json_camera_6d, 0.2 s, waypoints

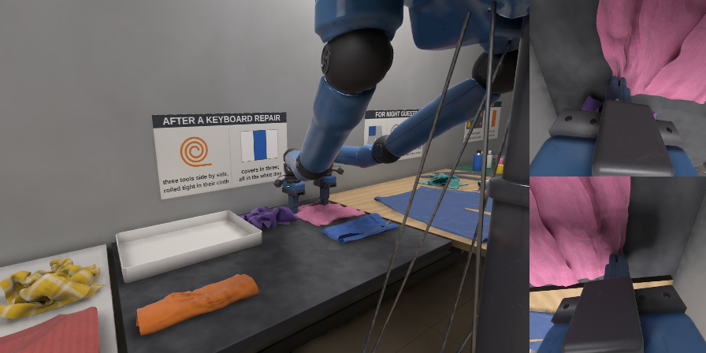R 272 114 1273, 3 98 19, -57 -14 81, 2. L 121 141 1168, 3 98 20, 52 15 -84, 2. Base. Camera 388, -4 -98 -20
{"right": {"position": [0.272, 0.114, 1.273], "rotation": [-0.820, 0.137, -0.555, -0.571, -0.141, 0.809], "gripper": 0.002}, "left": {"position": [0.121, 0.141, 1.168], "rotation": [0.854, -0.132, 0.503, 0.519, 0.153, -0.841], "gripper": 0.002}, "base": [0.000, 0.000, 0.000]}

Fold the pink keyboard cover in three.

{"right": {"position": [0.276, 0.100, 1.264], "rotation": [-0.853, 0.131, -0.504, -0.521, -0.208, 0.828], "gripper": 0.003}, "left": {"position": [0.123, 0.127, 1.160], "rotation": [0.859, -0.130, 0.495, 0.512, 0.205, -0.834], "gripper": 0.003}, "base": [0.000, 0.000, 0.000]}
